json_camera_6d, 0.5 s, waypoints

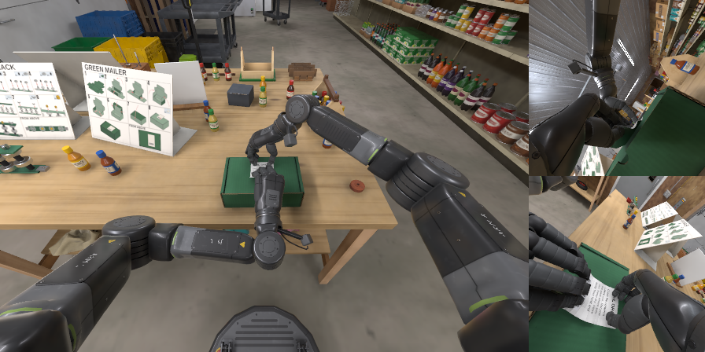R -8 -45 645, 0 67 74, -98 -15 13, 30, tips 15 24 124, 21 69 125, 4 69 125, -12 70 122, -27 72 109. L 7 4 579, -24 -33 91, -28 92 26, 0, tips 15 -41 124, 21 -51 126, 4 -52 125, -13 -49 121, -28 -49 110. Base. Head 0 46. Camera 1382, 0 -67 -75
{"right": {"position": [-0.008, -0.045, 0.645], "rotation": [-0.196, 0.730, -0.655, -0.981, -0.147, 0.129], "gripper": 0.030, "thumb": [0.015, 0.024, 0.124], "index": [0.021, 0.069, 0.125], "middle": [0.004, 0.069, 0.125], "ring": [-0.012, 0.070, 0.122], "little": [-0.027, 0.072, 0.109]}, "left": {"position": [0.007, 0.004, 0.579], "rotation": [0.929, 0.193, 0.315, -0.280, 0.924, 0.262], "gripper": 0.000, "thumb": [0.015, -0.041, 0.124], "index": [0.021, -0.051, 0.126], "middle": [0.004, -0.052, 0.125], "ring": [-0.013, -0.049, 0.121], "little": [-0.028, -0.049, 0.110]}, "base": [0.000, 0.000, 0.000], "head": [0.000, 0.801]}

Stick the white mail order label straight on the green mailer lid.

{"right": {"position": [-0.008, -0.043, 0.646], "rotation": [-0.197, 0.729, -0.656, -0.980, -0.147, 0.131], "gripper": 0.030, "thumb": [0.015, 0.025, 0.124], "index": [0.021, 0.069, 0.125], "middle": [0.003, 0.070, 0.126], "ring": [-0.012, 0.070, 0.122], "little": [-0.027, 0.073, 0.109]}, "left": {"position": [0.007, 0.004, 0.579], "rotation": [0.929, 0.193, 0.316, -0.281, 0.924, 0.261], "gripper": 0.000, "thumb": [0.015, -0.037, 0.124], "index": [0.021, -0.054, 0.126], "middle": [0.004, -0.054, 0.125], "ring": [-0.013, -0.052, 0.121], "little": [-0.028, -0.053, 0.110]}, "base": [0.000, 0.000, 0.000], "head": [0.001, 0.800]}
